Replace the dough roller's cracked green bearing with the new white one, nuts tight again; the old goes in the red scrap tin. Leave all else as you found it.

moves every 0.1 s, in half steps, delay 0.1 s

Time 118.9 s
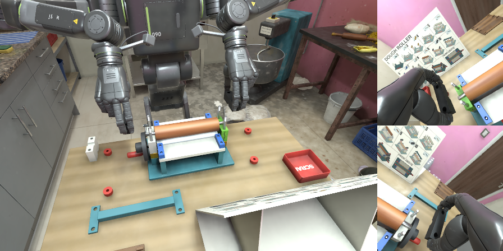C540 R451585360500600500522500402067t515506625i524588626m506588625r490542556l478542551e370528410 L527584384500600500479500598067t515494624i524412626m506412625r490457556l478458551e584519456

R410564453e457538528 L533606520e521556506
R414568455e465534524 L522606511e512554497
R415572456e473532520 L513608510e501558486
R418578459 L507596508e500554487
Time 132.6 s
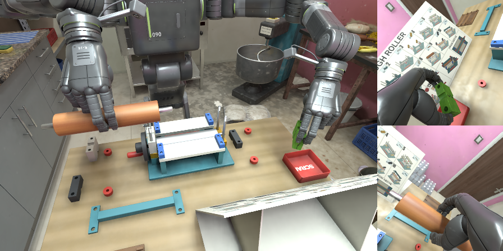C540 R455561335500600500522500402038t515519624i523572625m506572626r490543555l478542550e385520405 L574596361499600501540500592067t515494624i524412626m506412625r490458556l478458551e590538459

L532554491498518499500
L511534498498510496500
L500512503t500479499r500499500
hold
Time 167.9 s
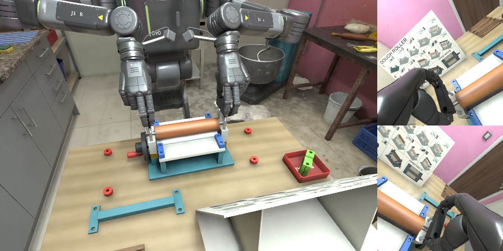C540 R465584368500600500522500402067t515506625i524588626m506588625r490543556l478542551e382525405 L519584380500600500479500598067t516494625i523412625m506412625r489458556l478458551e580550447

hold
hold
R500498503 L500498503500502500500
R499500502500498500500 L498500503
R500504503 L498504503
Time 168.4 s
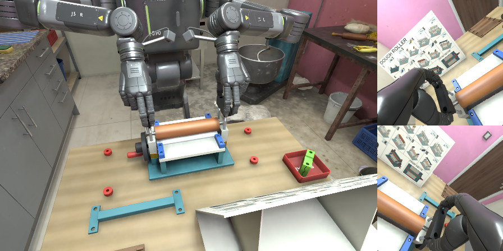C540 R465584368500600500522500402067t515506625i524588626m506588625r490543556l478542551e382525405 L520585380500600500480500598067t516494625i523412625m506412625r489458556l478458551e581550447

R500508503500498500500 L499508502
R500508503 L500508503
R499506502 L500506503
R499506502 L500506503
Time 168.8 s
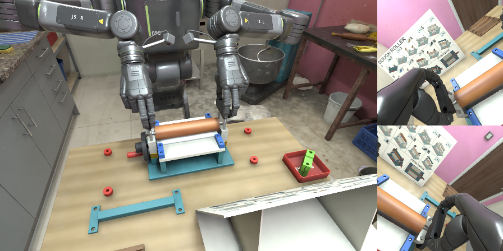C540 R465586368500600500523500403067t515506625i524588626m506588625r490543556l478542551e382526405 L519587380500600500480500598067t516494625i523412625m506412625r489458556l478458551e581551447

R500506503 L499506502
R500506503 L499506502t500478498m500510499r500499499
R500508503 L499508502
R500508503 L500508503
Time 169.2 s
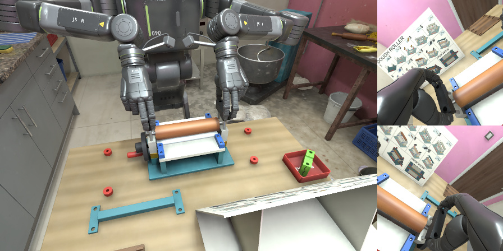C540 R465588368500600500523500403067t515506625i524588626m506588625r490543556l478542551e382527404 L519588380500600500480500598067t515494625i523412625m506412625r490457556l478458551e581552447

R500508503 L500508503
R500508503 L500508503
R499510502 L500510503
R499510502 L500512503
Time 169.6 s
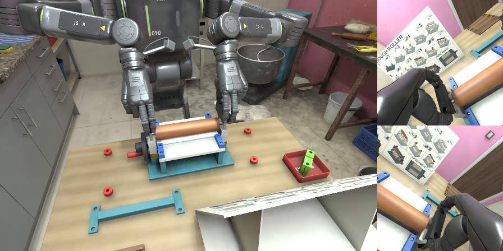C540 R465590368500600500523500403067t515506625i524588626m506588625r490543556l478542551e382529404 L519590380500600500480500598067t515494624i523412625m506412625r490457556l478458551e581553448

R500512503 L502512501
R500510503 L502510501
R500508503 L500510503
R500508503 L500508503
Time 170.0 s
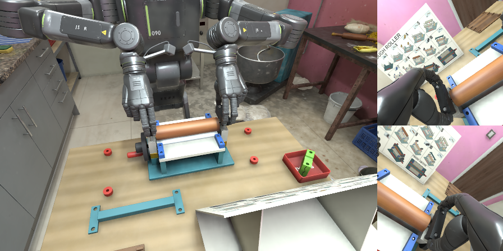C540 R465593368500600500523500403067t515506625i524588626m506588625r490543556l478542551e382530404 L519593380500600500480500598067t515494624i523412625m506412625r490457556l478458551e581555448

R500510503e504502498 L500508503
R500510503e503496500 L500508503
R500508503e501504498 L500510503
R500508503e501508498 L500510503
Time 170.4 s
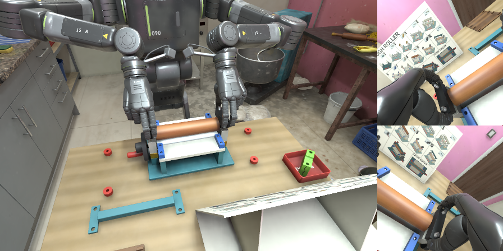C540 R465595368500600500523500403067t515506625i524588626m506588625r490543556l478542551e382530403 L519596380500600500480500598067t515494624i523412625m506412625r490457556l478458551e581556448

R500508503 L500506500
R499510504 L500510503
R500504503 L500504503
R500504503t500510500i500495500m500494500 L500502503t500489500i500506500m500505500
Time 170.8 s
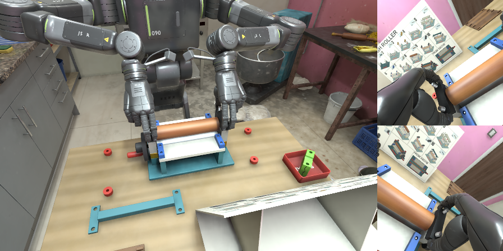C540 R465597368500600500523500403067t515506625i524588626m506588625r490543556l478542551e382532403 L519598380500600500480500598067t515494624i523412625m506412625r490457556l478458551e581557448

Rt500499500i500499500m500499500 Lt500499500i500500501m500500501
Ri500501500m500501500 Lt500501500i500499500m500499500
Rt500499500i500502500m500501500 Lt500501500i500499500m500499500
Rt500498500i500502500m500502500 Lt500502500i500498500m500498500
Rt500497500i500503500m500503500 Lt500502500i500497500m500497500
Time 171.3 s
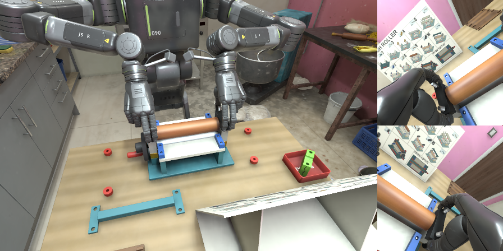C540 R465598368500600500523500403071t514504625i524590625m506590625r490543556l478542551e382532403 L519598380500600500480500598071t515496624i524410626m506410626r490457556l478458551e581557448

Rt500493500i500506500m500508500r500500503l500498503 Lt500508500i500493500m500492500r500501504l500501502
Ri500506500r500499504l500499503 L499498502m500494500l501502505
Rt501496500m500504500r500498507l501498505 Lt500505500r500502507l500501504
Rl500500503
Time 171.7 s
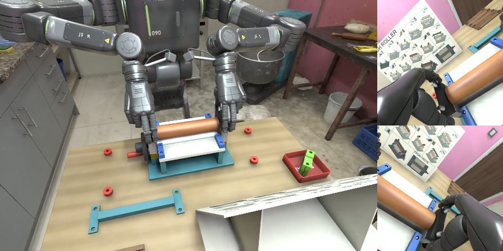C540 R466598369500600500523500403084t514498625i524596626m506597626r490542559l478541553e382532403 L519598380500600500480500598084t515503624i524404626m506403626r490458559l478460554e581557448

Rr500500503l500500503 Lr500499503l500500502
Rr500500502l500500502 Lr500500502
Rr500500502 Lr500500502
R499498502l500500501 Lr500501502l501500502
Rr500500502l500500501
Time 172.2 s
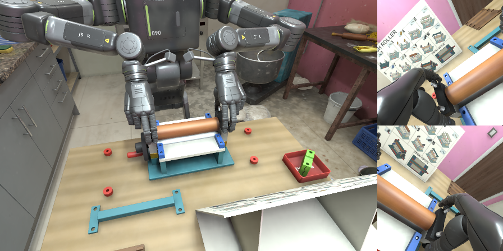C540 R465598368500600500523500403086t515496625i524597625m506597626r490541565l478540558e382532403 L519598380500600500480500598086t515504624i524403626m506403626r490459565l478460558e581557448

hold
Ll500501501
Rl501499501
R498498503
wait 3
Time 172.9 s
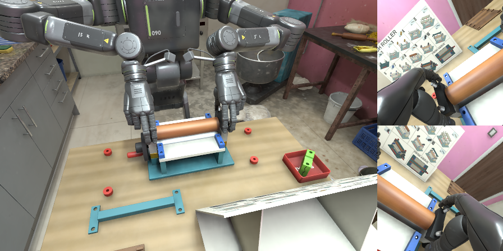C540 R465598368500600500523500403086t515496625i524597625m506597626r490541566l479539559e382532403 L519598380500600500480500598086t515504624i524403626m506403626r490460566l478461559e581557448

R500478503 L500478503
R500456503t500501500i500498500m500498500 L500456503
R500444503t500507500i500492500m500492500 L500444503500502500500e504466495
R500444497t500511500i500488500m500488500 L503442502500506500500t500497500i500502500m500502500e504466498
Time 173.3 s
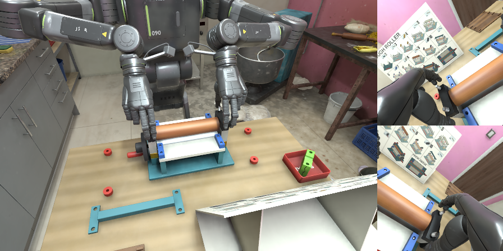C540 R465592369500600500523500403084t515497625i524596626m506596625r490541566l479539559e382530404 L519593380500600500480500598086t515504624i524403626m506403626r490460566l478461559e581555448

R498446483t500510500i500489500m500488500 L517452500500522500500t500492500i500507500m500508500
R495450464t500509500i500489500m500488500 L535464496500542500500t500488500i500511500m500511500
R492474434t500509500i500489500m500488500e506492499 L555482494500554500500t500489500i500511500m500511500
R489496412t500509500i500495500m500495500e512504494 L566490492500562500500t500489500i500511500m500512500
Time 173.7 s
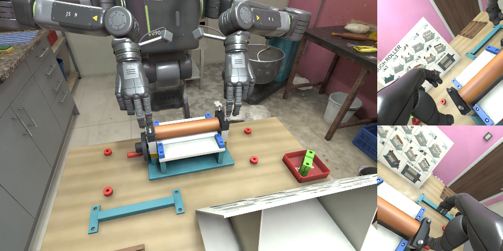C540 R464582363500600500523500403056t515510625i524580626m506580626r490541566l479539559e381526405 L524584380500600500502500600067t515494625i524412626m506412626r490460566l478461559e585550452

R486520402t500503500e518516489 L570500493500564500500t500490500i500511500m500512500
R486540402t500503499i500496499m500496499r500500499 L570504493499564502500t500490500i500511500m500512500
R485556406498502499500t500501500i500497500m500498500 L569506494499566502500t500491500i500505500m500506500
R485568416t500502500i500499500m500499500 L568508493500566500500t500497500i500505500m500503500
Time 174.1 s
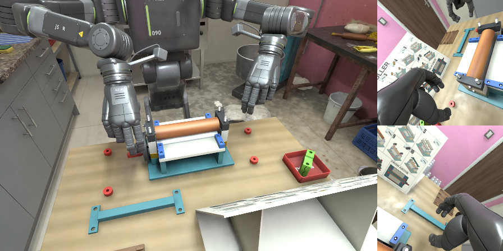C540 R462588341500600501523501403043t515516624i524575625m506575625r490541566l479539559e385529402 L540584378500600500548500588041t515482625i524426626m506427626r490460566l478461559e592550463

R487580430t500510499i500496500m500496499r500500499l500500499 L566510492498566499500t500497500
R490590443t500502500i500501500m501500500r500499500l500500501e535550486 L562510494498564499500t500497499i500504499m500503499
R493594460i500501500m500501500r500500501l500500501e533548490 L550508497500550500500t500498500i500501500m500501500
R495590476i500502500 L534506498500536500500i500499500
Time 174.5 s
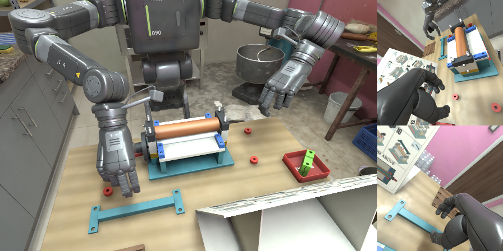C540 R460605326500600501522501403037t515521624i524573625m507573625r490540566l479539559e393539399 L554587376500600500582500557033t515477624i524430625m506429625r490460566l478461559e592553462

R496570492 L517502500498520499500m500499500
R496546499
R498522503
hold
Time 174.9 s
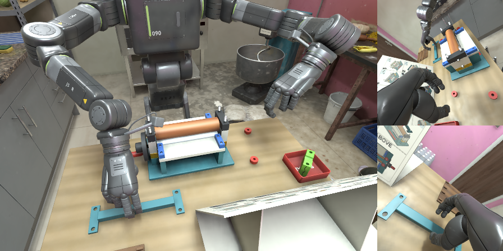C540 R460619324500600501522501403041t515519625i524574625m506575625r490540567l479539560e397547398 L558587376499600500589501546034t515477625i524428626m506429625r490460566l478461559e590553459

R499498502
hold
hold
R499498502
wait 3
R499510502
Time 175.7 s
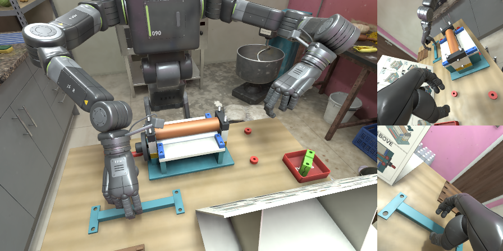C540 R460619324500600500522500403041t515519625i524574625m506575625r490540567l479539560e397548398 L558587376500600500589500546034t515477625i524428626m506429625r490460566l478461559e590553459

R498520503
R498526503 L496498502
R497524500
R499522502
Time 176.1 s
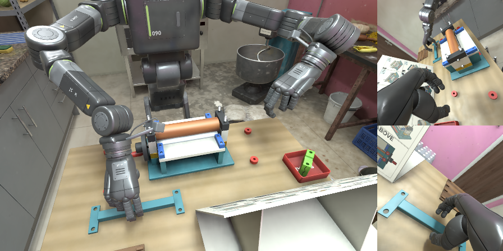C540 R460623324500600500522500403041t515519625i524574625m506575625r490540567l479539560e397550398 L557587376500600500589500546034t515477625i524428626m506429625r490460566l478461559e590553459

R498520503
R499512502
R499502502
hold
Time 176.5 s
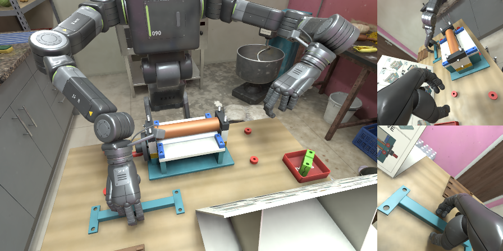C540 R460628324500600500522500403041t515519625i524574625m506575625r490540567l479539560e398553398 L557587376500600500589500546034t515477625i524428626m506429625r490460566l478461559e590553459

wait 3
Rt500506500i500495500m500495500
hold
Rt500506500i500495500m500495500
Rt500505500i500495500m500495500
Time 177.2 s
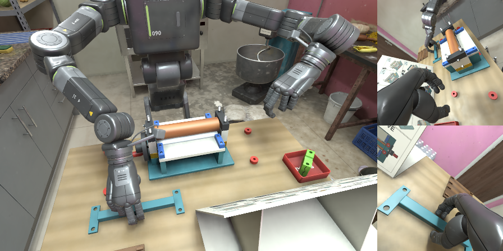C540 R460628324500600500522500403033t515523625i524571625m506571625r490540567l479539560e398553398 L557587376500600500589500546034t515477625i524428626m506429625r490460566l478461559e590553459

Rt500505500i500495500m500495500
Rt499505500i500495500m500495500
Rt499505500i500495500m500495500
Rt500505500i500495500m500495500
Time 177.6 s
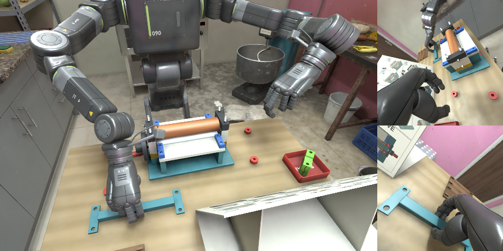C540 R460628324500600500522500403021t515529625i524565625m506565625r490540567l479539560e398553398 L557587376500600500589500546034t515477625i524428626m506429625r490460566l478461559e590553459

Rt500505498i500498499m500498499r500500499l500500499
Rt501512496i499495498m500496497r500500497l500500497
Rt502518493i498492497m500493496l501500497
Rt502518494i498491497m500492497r500500497
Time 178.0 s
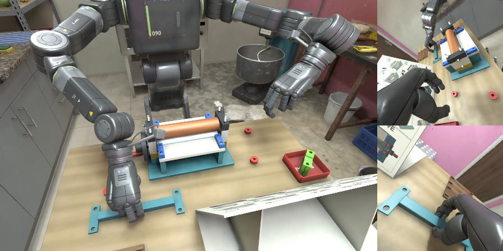C540 R460628324500600500522500403018t515531624i524564625m506564625r490540565l478539558e398553398 L557587376500600500589500546034t515477625i524428626m506429625r490460566l478461559e590553459

Ri499490497m499491497r500500497l501501497
Rr500500497
R499484502r500500497l500500498
R500462503r500500497l500500498e500474497
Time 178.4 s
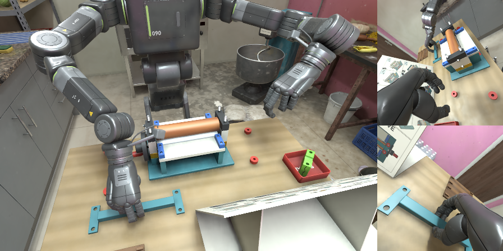C540 R460628324500600500522500403017t515531624i524563625m506563625r490540561l479540555e398553398 L557587376500600500589500546034t515477625i524428626m506429625r490460566l478461559e590553459

R504434508
R510410517r500501497l500501498
R518398533
R528398546
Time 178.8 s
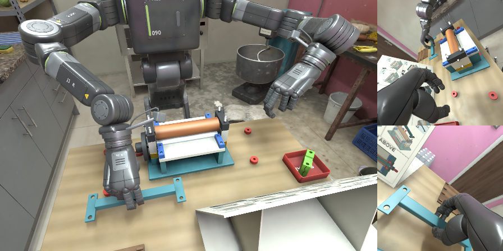C540 R461613326500600500522500403017t515531624i524563625m506563625r490541558l479541553e396546398 L557588376500600500589500546034t515477625i524428626m506429625r490460566l478461559e590553459

R535406556r499501499l500501499e496446502 Le498500496
R544414565e502444504
R548420573
R550428580r500501499
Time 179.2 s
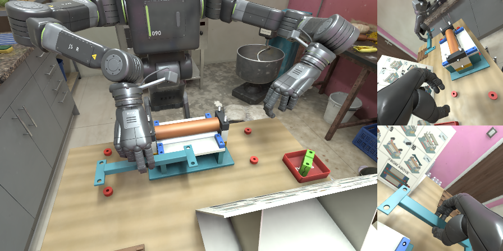C540 R469594339500600500522500402017t515531624i524563625m506563625r490542557l478542551e393534399 L557588376500600500589500546034t515477625i524428626m506429625r490460566l478461559e590553459

R554434585 L499496502
R557444588502502501500
R560454590
R559466592e543466500
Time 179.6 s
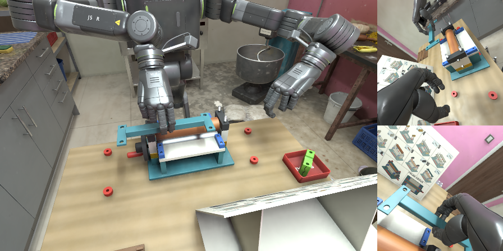C540 R481582357500600500521500402017t515531624i524563625m506563625r490542556l478542551e397526400 L557587376500600500589500546034t515477625i524428626m506429625r490460566l478461559e590553459

R552484581
R541506566
R526524545
R509530522
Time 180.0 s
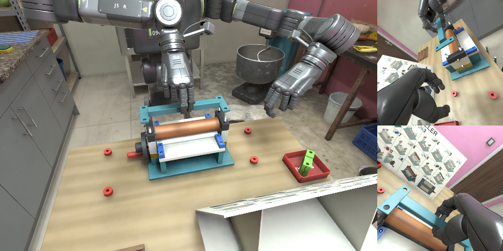C540 R492581373500600500521500402017t515531624i524563625m506563625r490542556l478542551e406522399 L558587376500600500589500546034t515477625i524428626m506429625r490460566l478461559e590553459

R500524507
R498510503
hold
hold
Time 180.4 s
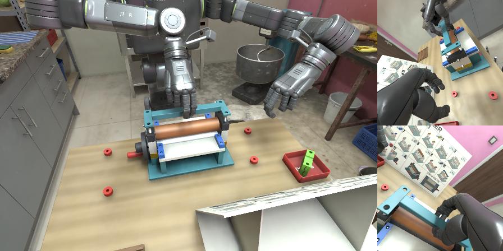C540 R492586374500600500521500402017t515531624i524563625m506563625r490542556l478542551e408524399 L557588375500600500589500546034t515477625i524428626m506429625r490460566l478461559e590553459

hold
hold
hold
R496494499
hold
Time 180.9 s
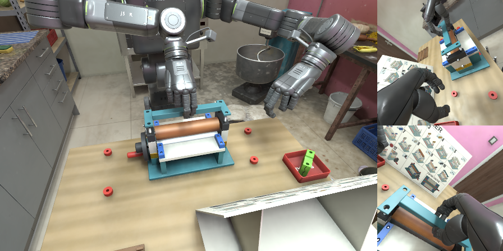C540 R492585374500600500521500402017t515531624i524563625m506563625r490542556l478542551e408524399 L558587376500600500589500546034t515477625i524428626m506429625r490460566l478461559e590553459

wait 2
R496498502
R496500502500498500500
R496502502
R496506502
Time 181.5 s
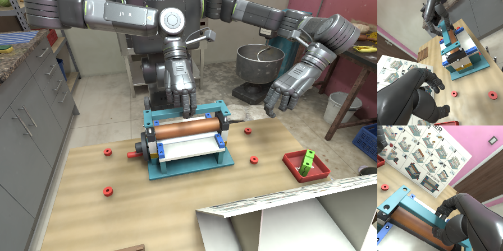C540 R492586374500600500522500402017t515531624i524563625m506563625r490542556l478542551e408524399 L558587376500600500589500546034t515477625i524428626m506429625r490460566l478461559e590553459

R496506502
R496506502
R498504503
R498504503
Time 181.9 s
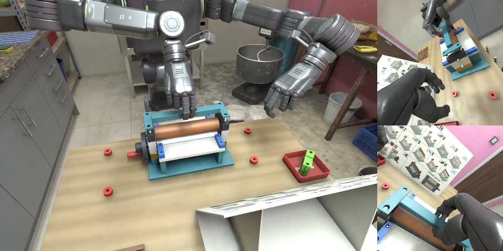C540 R492588374500600500522500402017t515531624i524563625m506563625r490542556l478542551e407526398 L558587376500600500589500546034t515477625i524428626m506429625r490460566l478461559e590553459

R496506502
R497506500
R497508500
R496508502
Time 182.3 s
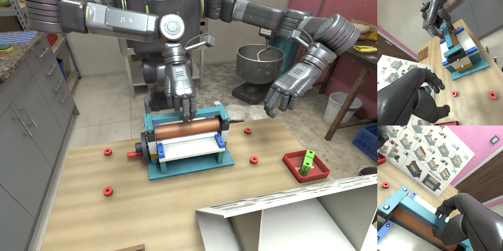C540 R492589374500600500522501402017t515531624i524563625m506563625r490542556l478542551e408527398 L558587376500600500589500546034t515477625i524428626m506429625r490460566l478461559e590553459

R498508503
R498508503
R496506502
R497502500e500498500
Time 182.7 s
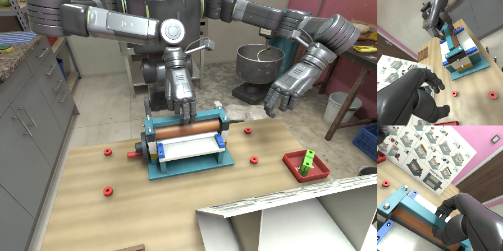C540 R492592374500600500522501402017t515531624i524563625m506563625r490542556l478542551e408528398 L558587376500600500589500546034t515477625i524428626m506429625r490460566l478461559e590553459

R497500500e500498500
Re500500500
R496498502
hold
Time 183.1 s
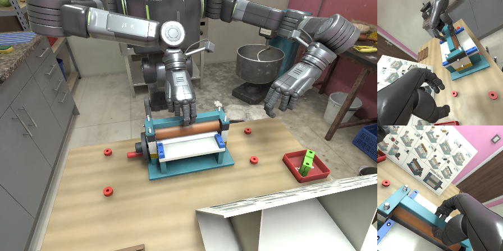C540 R492593374500600500522500403017t515531624i524563625m506563625r490542556l478542551e408528398 L558588376500600500589500546034t515477625i524428626m506429625r490460566l478461559e590553459

hold
R496498502t501509498i499495499m500496499
Rt500501500i500500501m500499500
Rt500499500i500501500m500501500
Rt500499500i500502500m500502500
Rt500498499i500502499m500502499
Rt500498500i500503500m500503500
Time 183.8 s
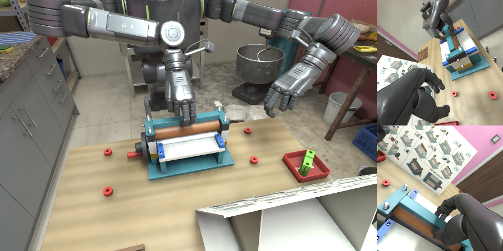C540 R492593374500600500522500402021t516529624i524565626m506565625r490542556l478542551e408528398 L557587376500600500589500546034t515477625i524428626m506429625r490460566l478461559e590553459

R499498502t500492500i500508500m500508500r500500503l501498502
Rt500491500m500508500r500499504l501498503
Rr500497504l500498506
Ri499502500r500499505
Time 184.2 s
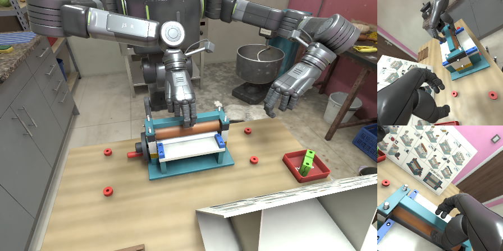C540 R492593374500600500522501402037t515521624i524573626m506573625r490542559l479540554e408528398 L557587376500600500589500546034t515477625i524428626m506429625r490460566l478461559e590553459

Rl500499503
Rr500500504l501500502
Rr500500502l501500502
Rr500500502
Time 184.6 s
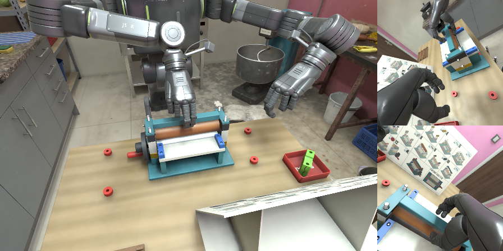C540 R492593374500600500522501402040t515519624i523574626m506574625r490540564l479539558e408528398 L557587376500600500589500546034t515477625i524428626m506429625r490460566l478461559e590553459

hold
hold
R496474502 L482514487501502498500
R494450501498496499500t500502500i500497500m500498500 L467534470501504498500
R483436492498484499500i500498500m500499500e467468510 L454562461500506500500
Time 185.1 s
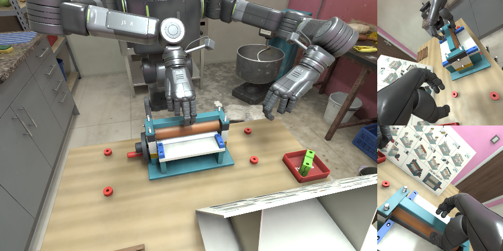C540 R492589374500600500522500403040t515519624i523574626m506574625r490541566l479539559e408527398 L555590373500600500589500545034t515477625i524428625m506429625r490460566l478461559e589554458

R466438479500470500500t500509499i500495499m500496499r500500499l500500499e445474514 L453586460500508500500
R439450462500458500500t499500500i500499500m501500500r500500501l500501500e413488520 L461600466500508500500
R412472447501452498500t500506499i500496499m500497499r500500499l500500499 L474598478498508499500
R397498438501448498500t500498501i500501501m500500501r500500501l500500501 L486582492
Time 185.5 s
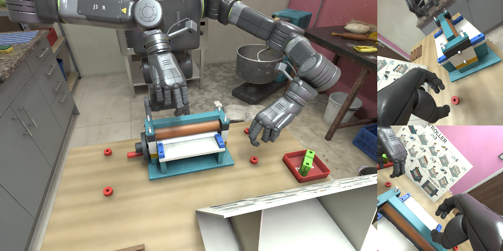C540 R483578368500600500546500411032t515524624i523570625m506572625r490541566l479539559e396522401 L547609365500600501592500540034t515477625i524428626m506429625r490460566l478461559e580560449

R398518436500446500500 L496554499498502499500
R402532437497446500500 L500526503
R407542440498448499500i500501500
R412552444500448500500
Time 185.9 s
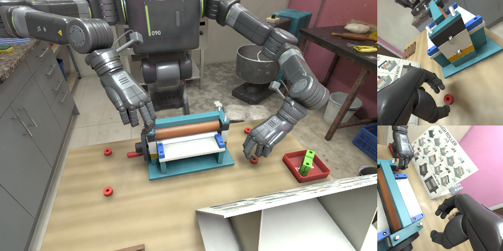C540 R461583354500600500577500436033t515523625i523571626m506572625r490541566l478539560e375531407 L546620364500600500592500538034t515477625i524428626m506429625r490460566l478461559e576567447

R414562445499446502500
R420576450497444500500 L499498502
R428586456497444500500
R445594466499446502500e548554479
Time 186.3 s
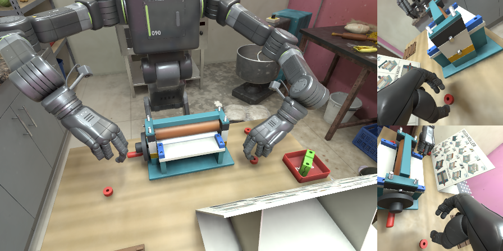C540 R443598341500600501596500470034t515523625i523571626m506572625r490541566l478539560e372544408 L546620364500600500592500538034t515477625i524428626m506429625r490460566l478461559e576567447

R461598476499450502500e565550474
R480578487497464500500
R491556498497480500500
R496528502499490502500
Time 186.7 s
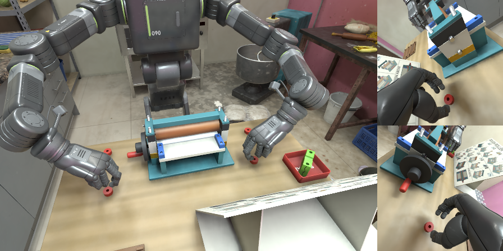C540 R436617336501600500600499502034t515523625i523571626m506572625r490541566l478539560e383555403 L546620364500600500592500538034t515477625i524428625m506429625r490460566l478461559e576567447

hold
L500498503
hold
hold
hold
